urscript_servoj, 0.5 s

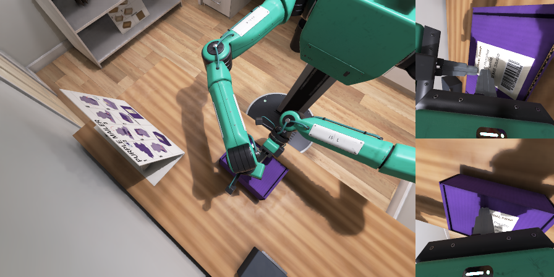R joints 82 13 -83 66 -83 86 -145, 666 16 914, -18 24 -95, 27 -92 -29, 0. L joints 98 18 -115 110 40 -73 16, 621 10 914, 72 -4 -70, -70 4 -72, 0. Torso joints 607. Base. Camera 864 -19 1628, -26 -23 -94, -65 76 -1
servoj([1.4239, 0.2214, -1.4532, 1.1579, -1.4439, 1.5001, -2.5224]) # right
rq_move(255) # right
servoj([1.7036, 0.3158, -2.0060, 1.9282, 0.6995, -1.2675, 0.2798]) # left
rq_move(255) # left
set_torso([0.607])
set_base([0.000, 0.000, 0.0000])

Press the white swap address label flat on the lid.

servoj([1.4244, 0.2200, -1.4536, 1.1522, -1.4424, 1.5042, -2.5249]) # right
servoj([1.7050, 0.3188, -2.0083, 2.0591, 0.6818, -1.3628, 0.3631]) # left
set_torso([0.602])
set_base([0.000, 0.000, -0.0001])
